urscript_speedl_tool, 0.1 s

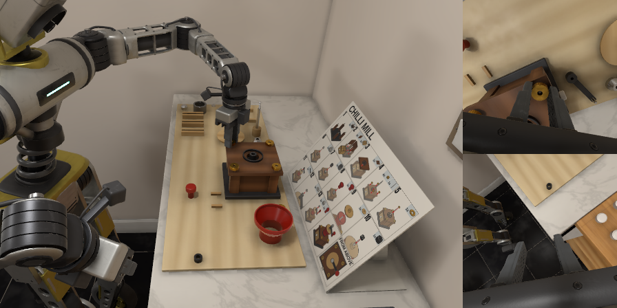R -158 486 361, 18 86 47, 93 0 -36, 42. L 34 585 877, 0 100 0, 55 0 83, 24. Camera 706, 3 58 81, 100 -6 0

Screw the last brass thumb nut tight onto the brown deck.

speedl(in_tool([0.000, 0.000, 0.000, 0.00, 0.00, 0.00]), a=5) # right
rq_move(158) # right
speedl(in_tool([0.000, 0.000, 0.000, 0.00, 0.00, 0.00]), a=5) # left
rq_move(177) # left
